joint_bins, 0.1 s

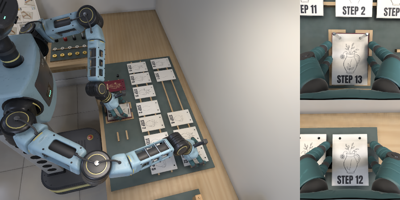R joints 75 42 -86 56 -107 45 -70, 711 -356 833, 58 0 -82, -1 -100 0, 80, tips 19 -48 131, 19 48 131, -19 49 131, -19 -49 131. L joints 110 -1 -121 110 -108 64 27, 405 -46 836, 44 0 -90, 0 -100 0, 74, tips 19 45 131, 19 -45 131, -19 -47 131, -19 47 131. Torso joints 640. Base. Camera 384 -607 1711, 17 55 -82, 97 -23 5

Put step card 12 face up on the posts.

128 128 128 128 128 128 128 184 128 128 128 128 128 128 128 128 128 128 128 129 128 128 128 128 128 128 128 169 128 128 128 128 128 128 128 129 128 128 127 128 128 128 128 128
